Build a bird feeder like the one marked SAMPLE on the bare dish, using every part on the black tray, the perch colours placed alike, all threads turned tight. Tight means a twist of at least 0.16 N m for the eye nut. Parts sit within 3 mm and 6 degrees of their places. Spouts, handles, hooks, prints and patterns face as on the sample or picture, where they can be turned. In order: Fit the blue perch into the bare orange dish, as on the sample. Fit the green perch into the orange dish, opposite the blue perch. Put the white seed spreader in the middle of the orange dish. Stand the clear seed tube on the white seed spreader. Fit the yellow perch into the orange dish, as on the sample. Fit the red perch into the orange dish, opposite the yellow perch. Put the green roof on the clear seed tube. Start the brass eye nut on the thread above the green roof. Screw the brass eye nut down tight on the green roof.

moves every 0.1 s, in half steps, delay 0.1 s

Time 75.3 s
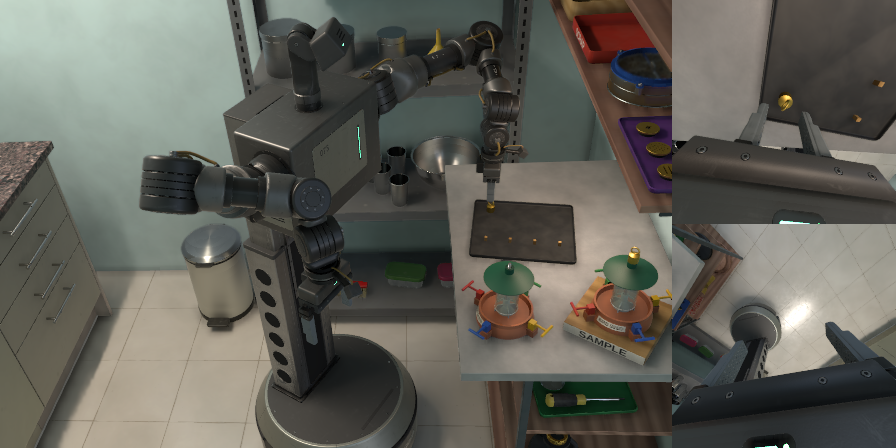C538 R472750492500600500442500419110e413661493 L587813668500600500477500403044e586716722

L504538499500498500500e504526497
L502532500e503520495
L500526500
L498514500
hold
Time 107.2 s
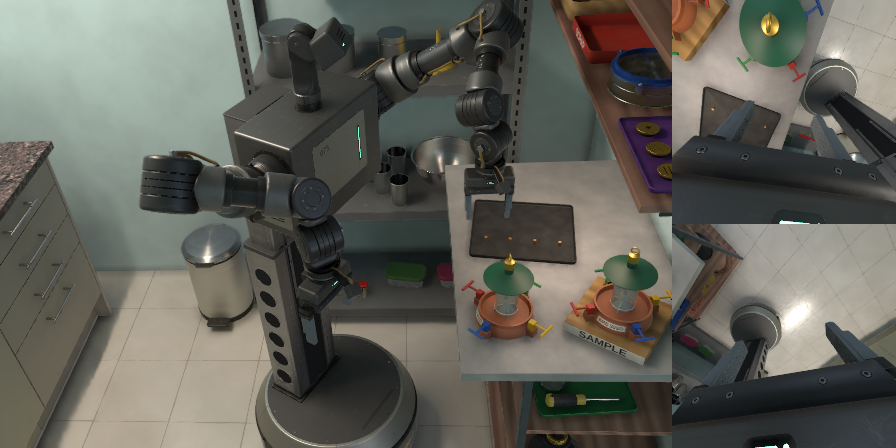C538 R472750492500600500442500419110e412661493 L567763583500600500400500506080e577666639

hold
hold
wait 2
L498500500
hold
hold
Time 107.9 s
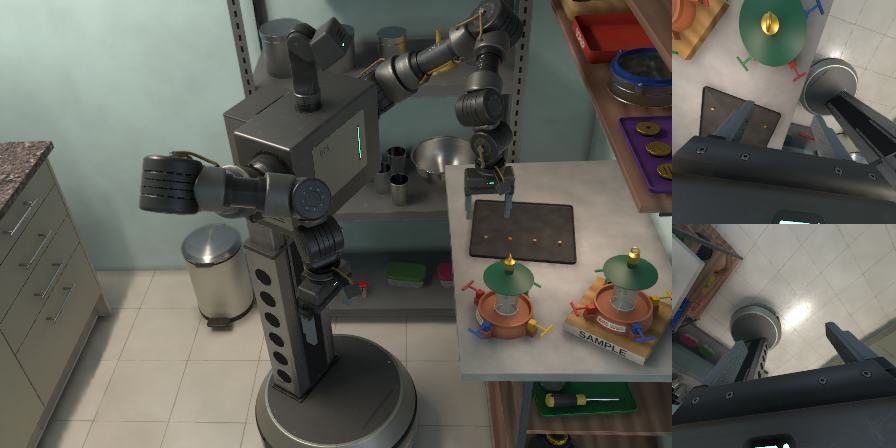C538 R472750492500600500442500419110e412661493 L567764583500600500400500505080e577666639

hold
hold
hold
hold
hold
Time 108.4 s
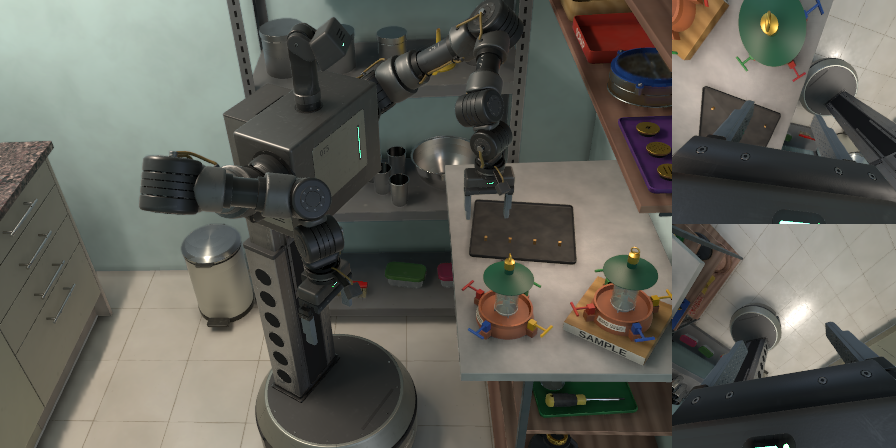C538 R472750492500600500442500419110e412661493 L567764583500600500400500506080e577666639

hold
hold
hold
hold
hold
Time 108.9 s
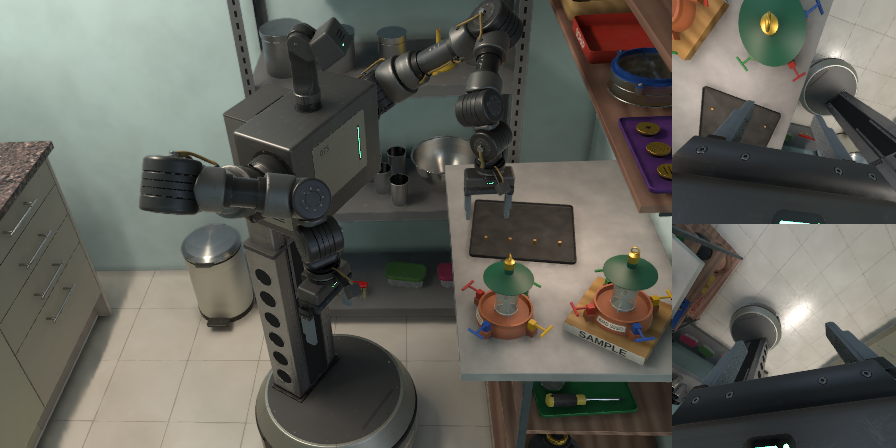C538 R472750492500600500442500419110e412661493 L567764583500600500400500506080e577666639

done
